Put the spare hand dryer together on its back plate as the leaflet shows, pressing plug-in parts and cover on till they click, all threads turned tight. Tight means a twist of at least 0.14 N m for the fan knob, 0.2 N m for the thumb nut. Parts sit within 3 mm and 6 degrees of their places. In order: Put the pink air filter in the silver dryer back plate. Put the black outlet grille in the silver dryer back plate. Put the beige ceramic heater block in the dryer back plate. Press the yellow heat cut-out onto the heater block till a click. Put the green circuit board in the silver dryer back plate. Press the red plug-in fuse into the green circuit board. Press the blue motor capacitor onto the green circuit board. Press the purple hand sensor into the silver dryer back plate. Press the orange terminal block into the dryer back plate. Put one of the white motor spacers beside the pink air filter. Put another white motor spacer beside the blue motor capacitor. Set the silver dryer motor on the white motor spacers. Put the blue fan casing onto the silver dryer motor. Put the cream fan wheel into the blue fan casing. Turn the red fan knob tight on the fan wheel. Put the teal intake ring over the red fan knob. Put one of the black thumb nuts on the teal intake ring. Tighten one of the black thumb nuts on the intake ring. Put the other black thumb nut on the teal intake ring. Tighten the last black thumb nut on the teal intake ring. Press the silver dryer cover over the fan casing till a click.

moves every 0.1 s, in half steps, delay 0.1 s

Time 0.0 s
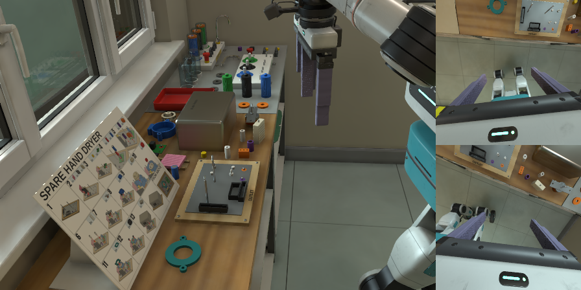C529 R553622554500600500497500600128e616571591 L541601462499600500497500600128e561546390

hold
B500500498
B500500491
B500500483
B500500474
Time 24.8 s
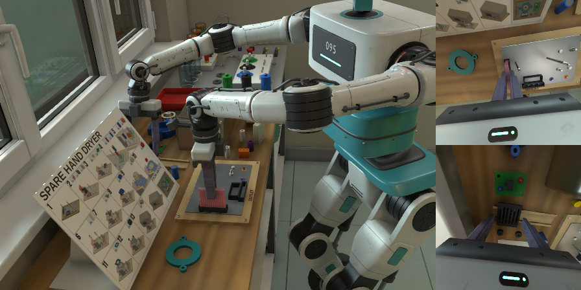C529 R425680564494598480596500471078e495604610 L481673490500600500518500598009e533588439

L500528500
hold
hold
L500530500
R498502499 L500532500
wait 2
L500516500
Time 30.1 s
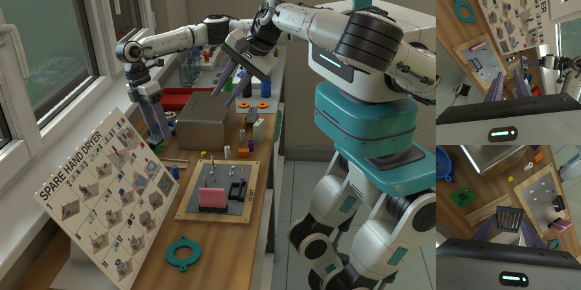C529 R448655546527596491550478416069e491593596 L492614512449582527428443538030e554555424

R571450442515560461500
R572450440517560462500 L500502500
R574452436517562462500 L496508500
R572454435515562461500 L491514505
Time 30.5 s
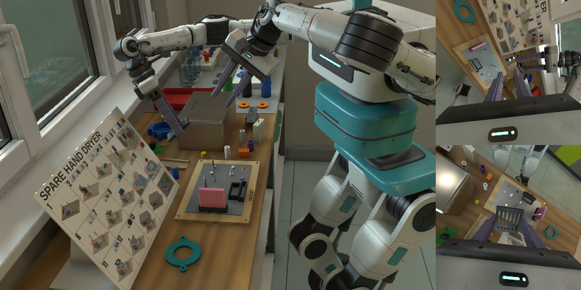C529 R464644532548586484501482402069e490592590 L492615512449582527428443538030e554555424

R569462436515560461500 L483526510
R565468441513556464500 L478536510
R548478455510544472500 L479530508
R529488473506528481500 L487518505
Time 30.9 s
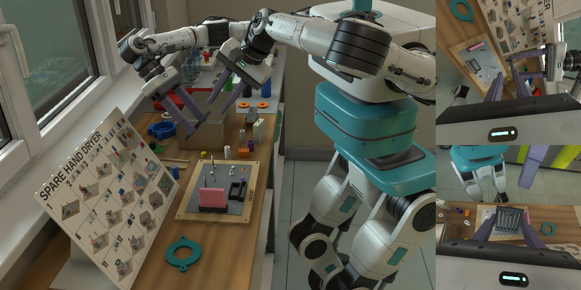C529 R477637521559576472462495408069e490594592 L488620514449582527427443538030e551557426

R513494486504514491500e502494510 L495508502
Re501494503 L497502501
R500500500
hold
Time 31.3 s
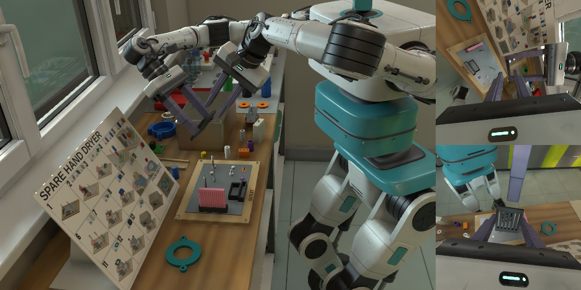C529 R480636518561573468453500412069e491594593 L487622514449582527428442538030e549558427

L500502500
L495510502
L489520506
L480530511
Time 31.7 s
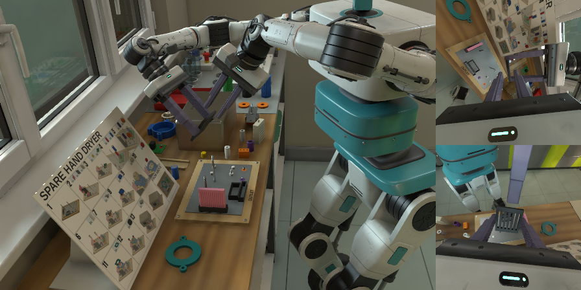C529 R480636518561573468454500411069e491594593 L486624515449582527428443538030e547559428

L477536514
L479534513
L483524508
L493512506
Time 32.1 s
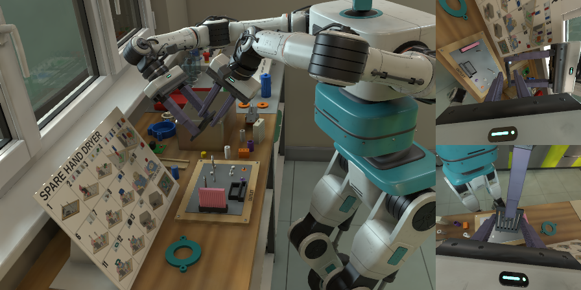C529 R480636518561573468454500411069e491594593 L481631518449582527427443538030e543563431

hold
L500500500
L500500500500500500470
hold
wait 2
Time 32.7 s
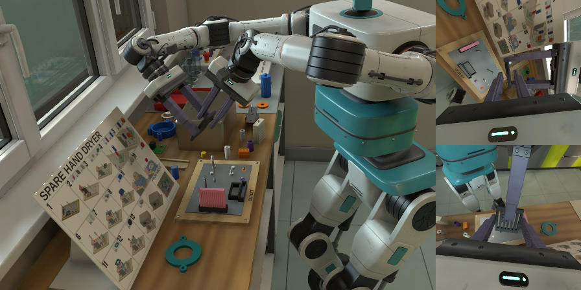C529 R480636518561573468454500411069e491594593 L481631518449582527427443538030e543564431

hold
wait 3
R500500500500500500523
hold
hold
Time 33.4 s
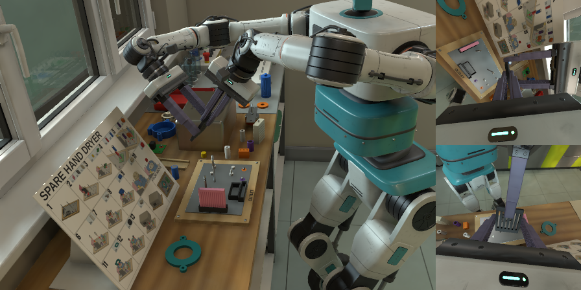C529 R480636518561573468454500411069e491594593 L481631518449582527427443538007e543564431

hold
hold
hold
R495496502
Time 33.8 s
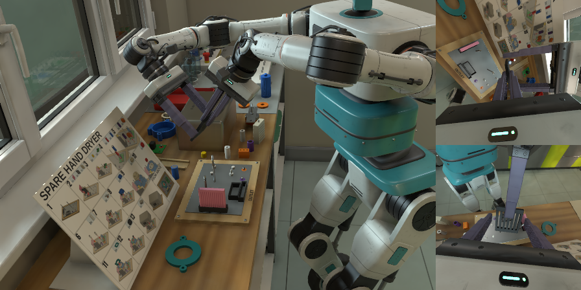C529 R480636518561573468454500411092e491594593 L481631518449582527427443538007e543564431

R489488506
R484476512497498501500
R477468523494492504500
R485476535486480511494 L503504497499498497500
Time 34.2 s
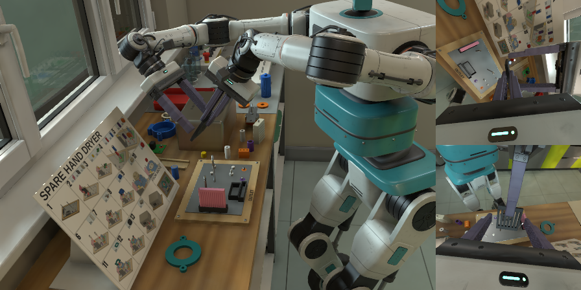C529 R476631521561573468456498410092e490592593 L481631518449582527428443538007e543564431

R507498544475464522500 L509514493497496492500
R527516553466452527500 L520532489495492482500e496496514
R538528558463444530500 L533552484492488474500e489502519
R542532558460440531500 L540562478488484468500
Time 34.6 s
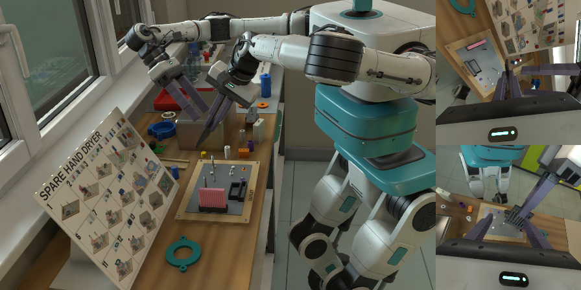C529 R481634532556577471491470405086e493595606 L485638516458588521419453536007e542564433

R542532558460438531500 L545568476487482464500
R542534558463436530500 L547570477487482464500
R542534558465436530500 L547570477487482464500
R542532558466434529500 L545568478487484466500
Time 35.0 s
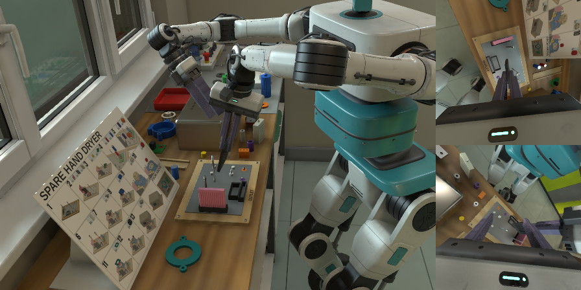C529 R490641545550582473543449425086e500600622 L495654510482598508405481527007e537569438

R542532558466434527500e539508561 L541562481489486469500e481528524
R542532558466432527500 L531548485493488477500
R542532558468432528500 L517530492495492487500
R542532558471432527500 L508516497
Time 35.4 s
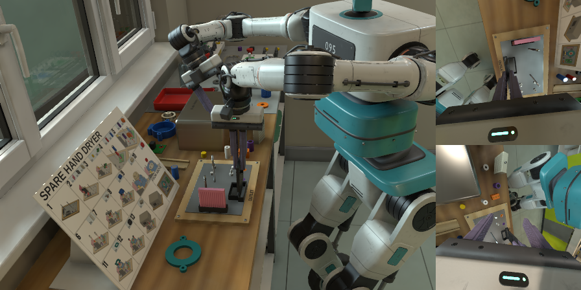C529 R499648558544586476582450472086e510602636 L502664507500600500402500519007e533574442

R542532558471430527500
R542532558472430525500
R542532558474428524500
R542532558474428524500
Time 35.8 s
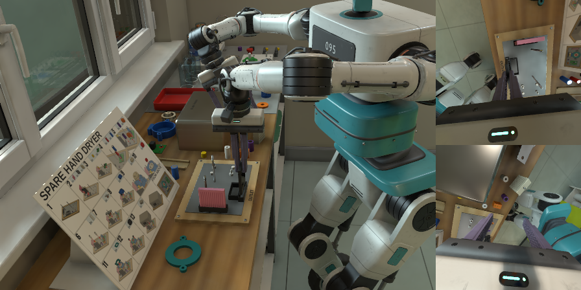C529 R509656571538590480590468529086e522601648 L502665507500600500402500518007e533575442

R542532558474428524500
R541532557477428523500 L500500500
R540530554480430522500
R533524545484440517500
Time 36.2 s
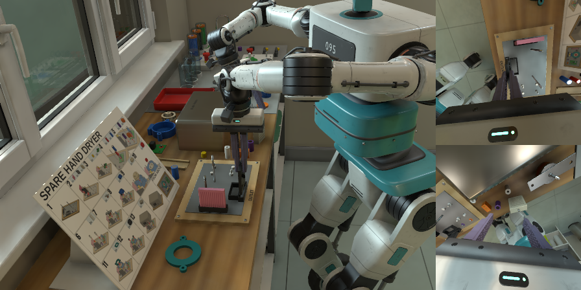C529 R518663583532593482565492576086e538594657 L502665507500600500402500518007e533575442

R523516532490458513500
R512510516495478507500
R504504506497492501500
hold
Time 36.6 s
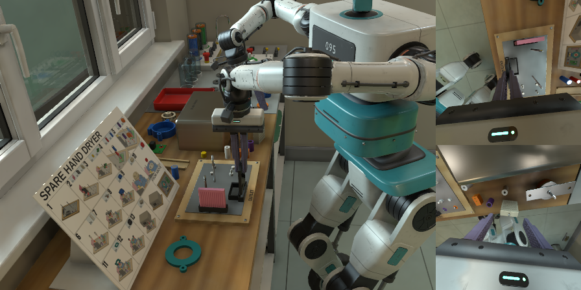C529 R521665588530594483548500588086e544591660 L502665507500600500402500518007e533575442

R500500500500500500500
hold
hold
L500504500
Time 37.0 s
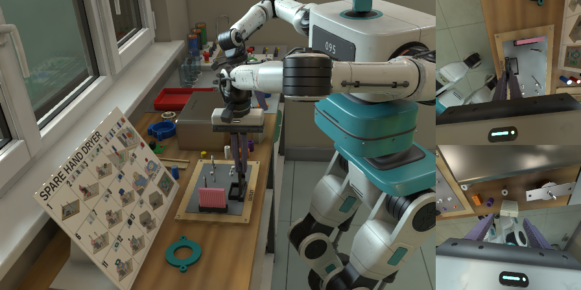C529 R521665588530594483548500588086e544590660 L502665507500600500402500518007e533575442

L500508500
L501512498
L501516498
L500518500
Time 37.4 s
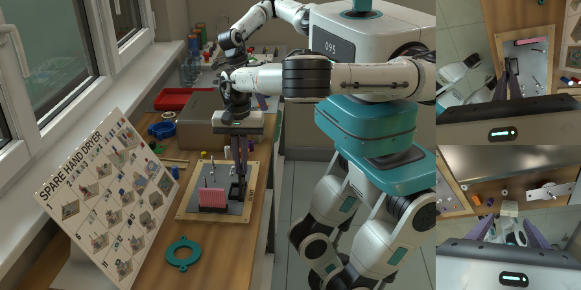C529 R521665588530594483548500588086e544591660 L502668507500600500402500518007e533576442

L500518500
L500516500
L500512500
hold
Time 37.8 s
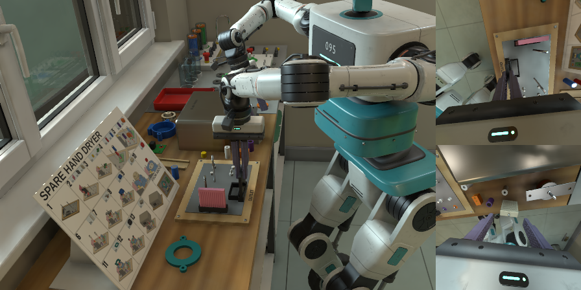C529 R521665588530594483548500588086e544590660 L502670507500600500402500518007e533578443

hold
L500512500
L500514500
L500512500
L500508500
hold
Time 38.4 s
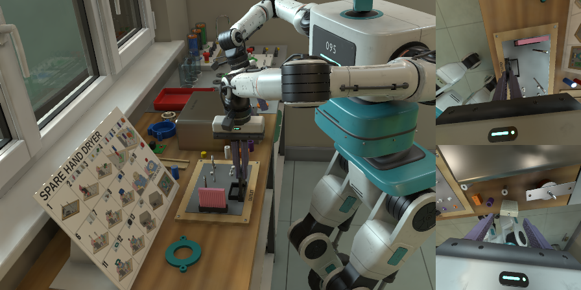C529 R521665588530594483548500588086e544591660 L502670507500600500402500518007e533578443

hold
L500508500497500501511
hold
L500508500500500500500
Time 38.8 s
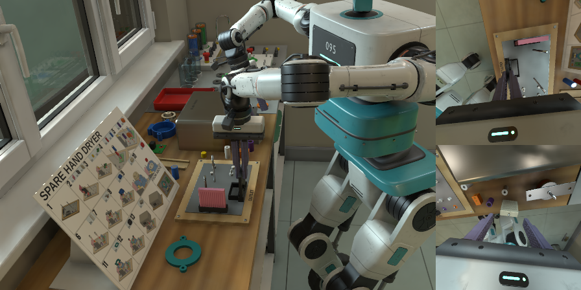C529 R521665588530594483548500588086e544591660 L502670507499600500402500518007e532578443

hold
R500500500 L500500500
R500510500 L500488500
R500522500500498500500 L500478500
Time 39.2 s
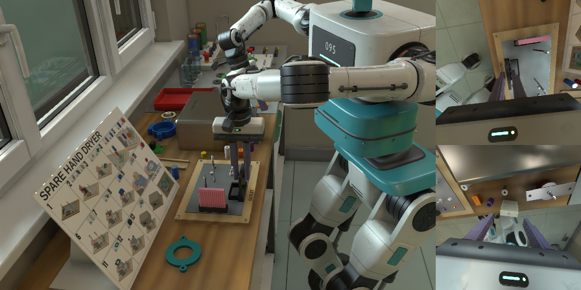C529 R521666588530594483548500588086e543591660 L502670507500600500402500518018e533578443

R502536501 L500462500
R499544502500498500500 L501448498500502500500e511466496
R499538502500498500500 L505446483500510500500
R500526500500498500460 L509450465500518500522
